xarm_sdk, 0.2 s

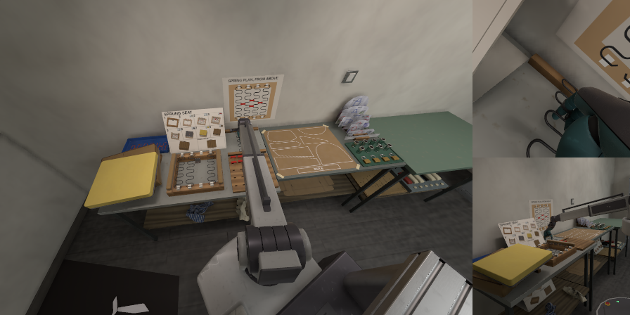R 793 -374 825, -13 5 -99, 91 -40 -14, 43, tips 15 5 122, 15 92 121, 6 35 83, -9 30 75, -17 31 66. Base. Camera 21 129 1683, 55 -34 -76, -52 -85 0
arm.set_servo_cartesian([793.4, -373.7, 824.5, -172.0, 0.3, 66.2])
arm.set_gripper_position(396)
arm.move_thumb(14.7, 5.1, 121.9)
arm.move_index(14.9, 92.5, 121.3)
arm.move_middle(6.1, 34.6, 82.7)
arm.move_ring(-8.6, 30.3, 74.9)
arm.move_little(-17.0, 31.1, 65.7)
base.move(0.0, 0.0, 0.0)

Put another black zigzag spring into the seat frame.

arm.set_servo_cartesian([792.3, -373.3, 845.3, -172.0, 0.3, 66.2])
arm.set_gripper_position(255)
arm.move_thumb(15.7, 11.9, 121.9)
arm.move_index(15.0, 88.1, 122.0)
arm.move_middle(7.1, 33.0, 79.6)
arm.move_ring(-8.6, 29.5, 71.6)
arm.move_little(-16.0, 30.2, 61.7)
base.move(0.1, -0.3, 0.0)
